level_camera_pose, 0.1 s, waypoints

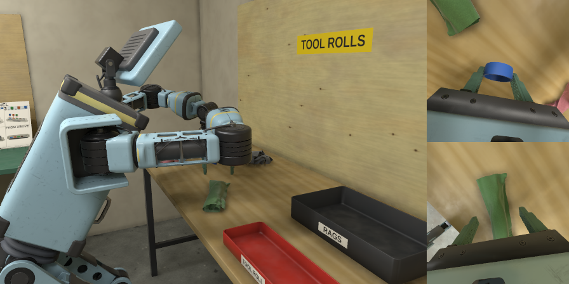R 9 408 1213, 1 97 23, 100 0 -7, 89. L -15 419 1422, 6 99 8, -75 -1 66, 57. Base. Camera 501, -1 24 97, 100 2 0
R502602553501597523600500493089 L496605605506599508425499566057 B500500500

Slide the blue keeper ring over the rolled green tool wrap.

R502605560501598521600501493089 L498606604495599491416500554051
